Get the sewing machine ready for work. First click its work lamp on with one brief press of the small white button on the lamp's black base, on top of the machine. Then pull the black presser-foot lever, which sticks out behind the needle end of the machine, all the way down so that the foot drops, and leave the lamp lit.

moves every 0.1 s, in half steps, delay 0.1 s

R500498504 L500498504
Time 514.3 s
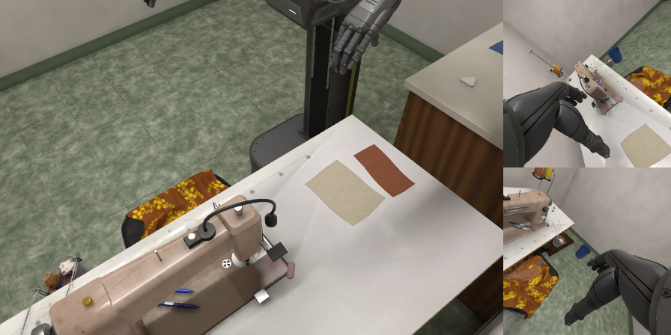C551 R448613468500600500417500444080t513490603i518589604m503590605r489590602l476588586e465569558 L542615406500600500583500556081t513510603i518411604m503410605r489410602l476412586e612593468

Lt506497501i500497499m500499500
Lt531478501i501492497m500493499r500497499
Lt549452489i503479488m500478494r499490496l498496498
Lt543430472i504474481m500472489r497477487l494491493
Lt510425460i504477481m500474486r496474483l492488490
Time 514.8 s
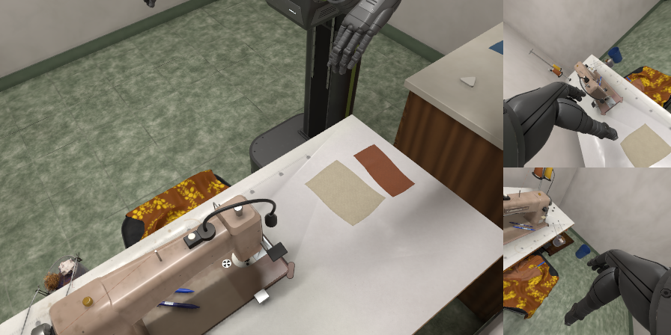C551 R448613468500600500417500444080t513490603i518589604m503590605r489590602l476588586e465569558 L542615406500600500583500556077t543491604i519403601m503401604r489406601l476412585e612593468

Lt488447469m500482486r497484488l493489490
Li501496496m500492493r499492493
Lt491492496i499501501m500499499r499496497
Lt495504504i494521516m500523514r500507506l499501500
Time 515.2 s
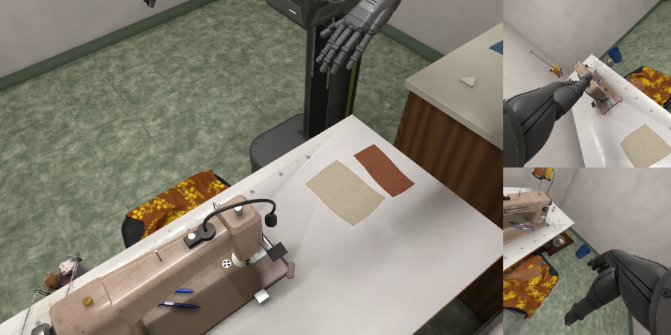C551 R448613468500600500417500444080t513490603i518589604m503590605r489590602l476588586e465569558 L542615406500600500583500556026t552417564i522382585m503374588r486382585l468399575e612593468

Lt492517510i492549523m500562513r502544517l501520512
Lt484529509i494567517m501582483r505578498l508554507
Lt475537500i497553506m502563461r506572465l513564482
Lt477530495m502528462r504541456l511546466
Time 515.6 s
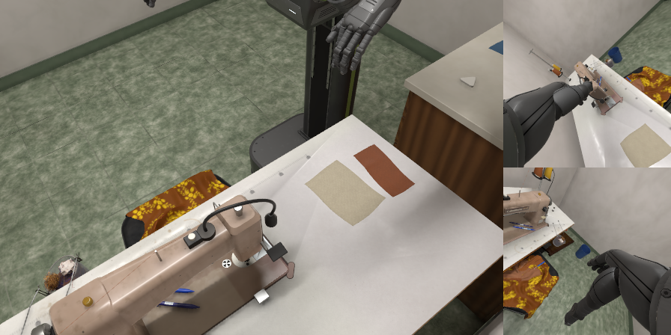C551 R448613468500600500417500444080t513490603i518589604m503590605r489590602l476588586e465569558 L542615406500600500583500556000t539436574i514438608m504450591r489443595l473437587e612593468

Lt483520495i501513497m501506482l507516469
Lt493507497
Lt498503498i501505499r500500497l501500495
Lt498502499m500500499e502510492
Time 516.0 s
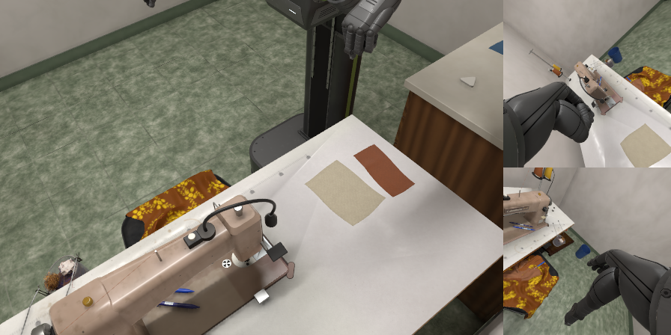C551 R448613468500600500417500444080t513490603i518589604m503590605r489590602l476588586e465569558 L542615406500600500583500556000t519461569i515458605m505464563r491467557l481468551e612593468

Lt499502499e505524482
Lt499501499e509536472
L496504494
L489512482498500502500e497516476
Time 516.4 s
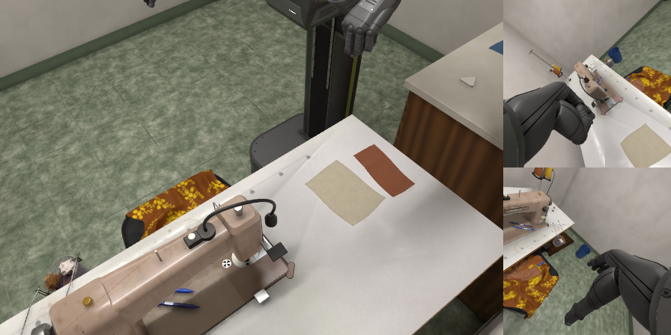C551 R448613468500600500417500444080t513490603i518589604m503590605r489590602l476588586e465569558 L542615406500600500583500556000t518463568i515460604m505463562r491466556l481468550e613596465

L476528463494502506500e493516472
L466544445489506513500e492534458
L451560430483508521500e494556444
L440572421477512527500e493570440
